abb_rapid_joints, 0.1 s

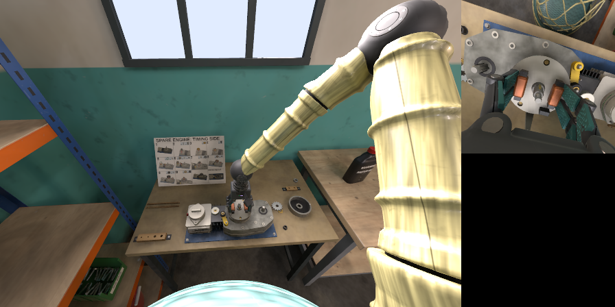R joints 130 16 31 128 -76 -34 84, 550 -78 940, 1 0 -100, 1 100 0, 80. Torso joints 713. Camera 137 -7 1574, 79 -6 -61, -7 -100 0
MoveAbsJ [130.4,16.1,30.6,127.9,-76.1,-34.0,83.8], vmax, fine, tool0;
g_MoveTo 79.8;
Set_torso [712.6];

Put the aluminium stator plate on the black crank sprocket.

MoveAbsJ [130.1,15.5,30.2,127.8,-76.7,-33.3,84.5], vmax, fine, tool0;
g_MoveTo 69.9;
